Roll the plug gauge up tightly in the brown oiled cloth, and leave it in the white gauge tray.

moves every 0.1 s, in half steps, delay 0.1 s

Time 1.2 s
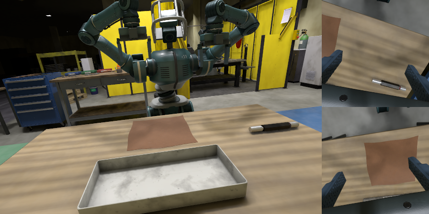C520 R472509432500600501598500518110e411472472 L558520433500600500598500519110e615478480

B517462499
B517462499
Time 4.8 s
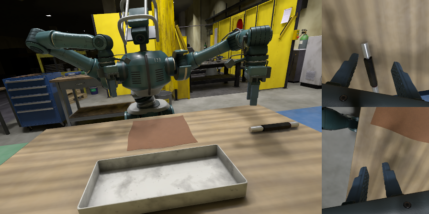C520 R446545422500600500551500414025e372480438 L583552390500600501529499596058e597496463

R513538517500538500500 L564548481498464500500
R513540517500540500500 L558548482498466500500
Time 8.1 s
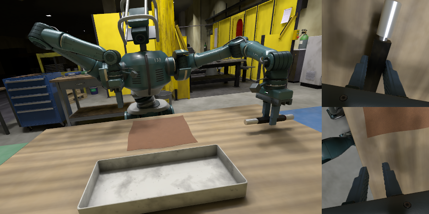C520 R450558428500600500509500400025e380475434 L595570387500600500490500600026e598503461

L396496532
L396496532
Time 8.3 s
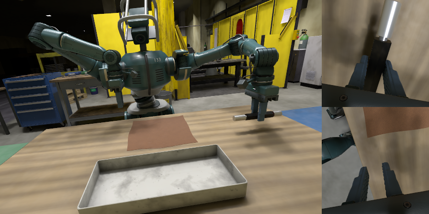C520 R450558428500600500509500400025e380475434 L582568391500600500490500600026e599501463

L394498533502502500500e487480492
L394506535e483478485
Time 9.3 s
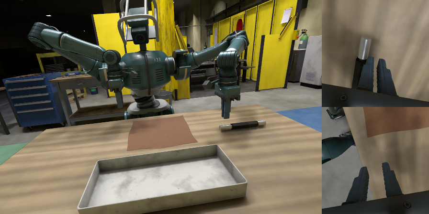C520 R450558428500600500509500400025e380475434 L562568396500600500491500600012e596498461

L563496481500500500537
L545498486
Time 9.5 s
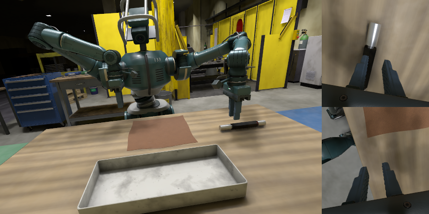C520 R450558428500600500509500400025e380475434 L570567394500600500491500600030e598499462

L524500492
hold
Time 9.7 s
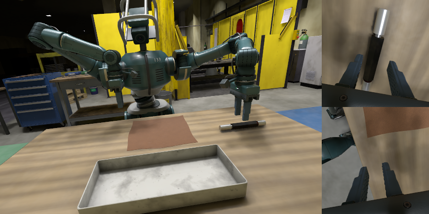C520 R450558428500600500509500400025e380475434 L575567393500600500491500600048e598500462

hold
hold
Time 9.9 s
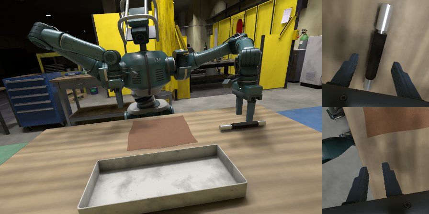C520 R450558428500600500509500400025e380475434 L576567392500600500491500600058e598500462

L502514500500500500496
L504528501500498500492
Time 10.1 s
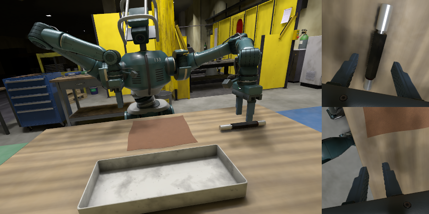C520 R450558428500600500509500400025e380475434 L576567392500600500491500600058e598500462

L504542501
L502546500
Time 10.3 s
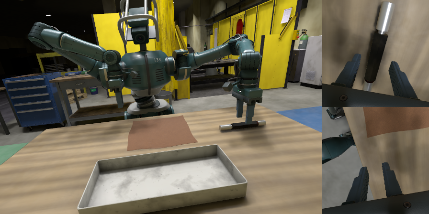C520 R450558428500600500509500400025e380475434 L577571393500600500490500600050e599501462

L500538500
L500528500e504520499
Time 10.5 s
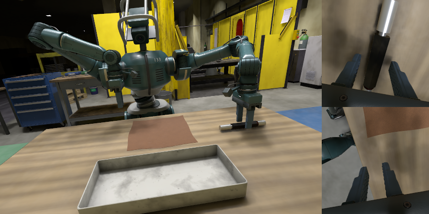C520 R450558428500600500509500400025e380475434 L577576393500600500490500600050e599503462

L500514500
hold
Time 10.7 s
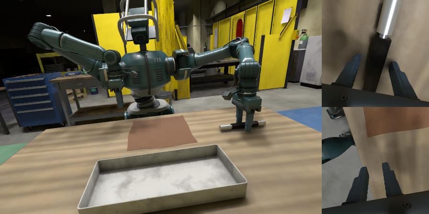C520 R450558428500600500509500400025e380475434 L577579393500600500490500600050e599506461

hold
L500500500500500500460
L500500500500500500460
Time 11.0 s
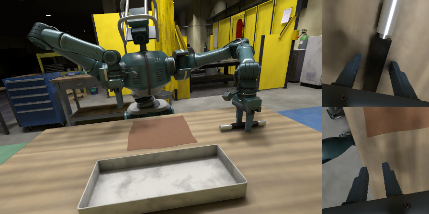C520 R450558428500600500509500400025e380475434 L577578393500600500490500600050e599506461

L500500500500500500460
L500500500500500500461
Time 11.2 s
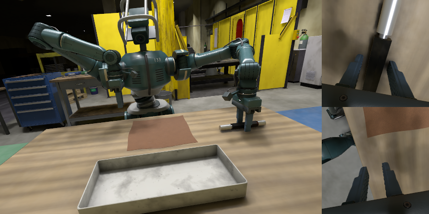C520 R450558428500600500509500400025e380475434 L577578392500600500490500600038e599506461

hold
hold
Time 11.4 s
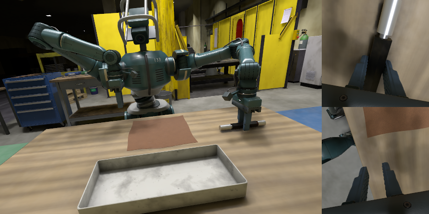C520 R450558428500600500509500400025e380475434 L577578392500600500490500600026e599506461

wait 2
L498482502
L491462504
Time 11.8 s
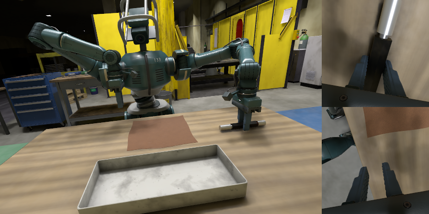C520 R450558428500600500509500400025e380475434 L577578392500600500490500600026e599506461

L470444507
L446442514
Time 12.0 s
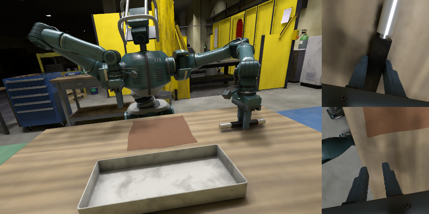C520 R450558428500600500509500400025e380475434 L576576393500600501490499600026e599505462

L420460524
L405482529500502500500
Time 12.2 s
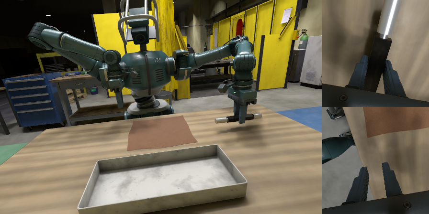C520 R450558428500600500509500400025e380475434 L571570394500600500490500600026e599502462

L398494532e481480480
L398496532e476478475
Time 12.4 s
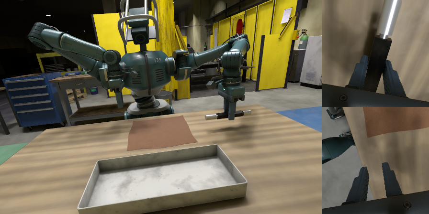C520 R450558428500600500509500400025e380475434 L559568398500600500491500600026e596500460

L398498534e471478470
L396498532e466482465
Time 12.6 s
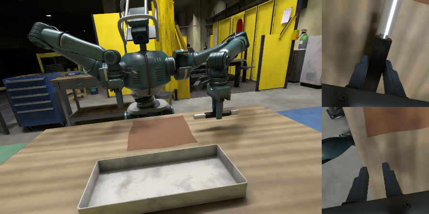C520 R450558428500600500509500400025e380475434 L551568400501600500491500600026e595498458

L396496532e458480462
L396498532e453480459
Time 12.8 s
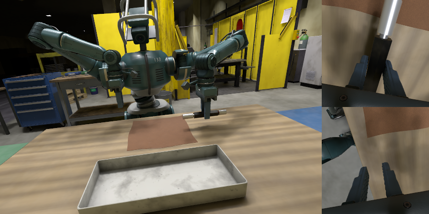C520 R450558428500600500509500400025e380475434 L540568403501600500491500600026e591496454

L398498532e447480458
L398496532e441482456
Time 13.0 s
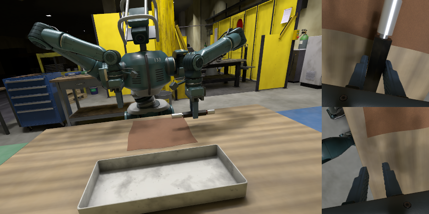C520 R450558428500600500509500400025e380475434 L529568406501600500491500600026e586494450

L398496534e435482457
L398498532e430484459
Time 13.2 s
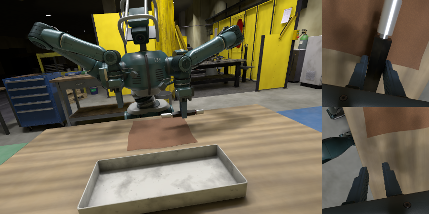C520 R450558428500600500509500400025e380475434 L518568410501600500491500600026e580492445

L405508531e428490460
L414518527502502502500e430498463
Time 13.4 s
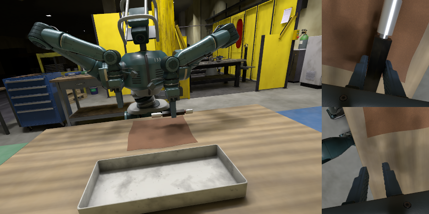C520 R450558428500600500509500400025e380475434 L508568413501600500491500600026e573491441

L439534519
L465542512
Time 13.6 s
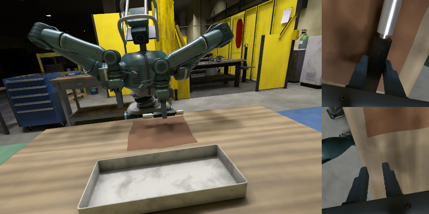C520 R450558428500600500509500400025e380475434 L498570416501600500492500600026e565490436

L489538504
L498524502
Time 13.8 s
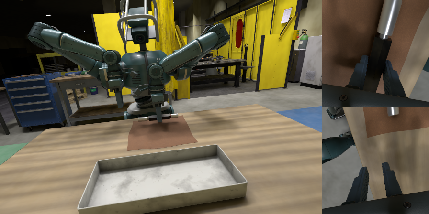C520 R450558428500600500509500400025e380475434 L494575417500600500492500600026e561492434

hold
L500500500
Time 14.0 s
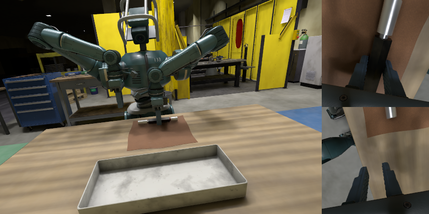C520 R450558428500600500509500400025e380475434 L494578417500600500492500600026e560494433

hold
hold
L500504500500500500510
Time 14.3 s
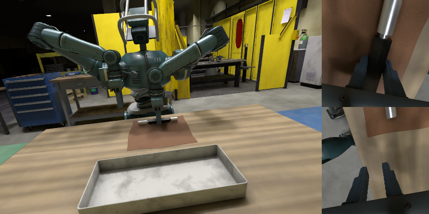C520 R450558428500600500509500400025e380475434 L494578417500600500492500600026e560494433

L500504500500500500507
hold
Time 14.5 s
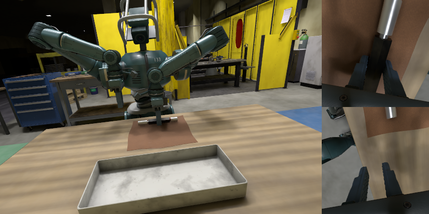C520 R450558428500600500509500400025e380475434 L494578417500600500492500600031e560494433

hold
L508494501500500500507
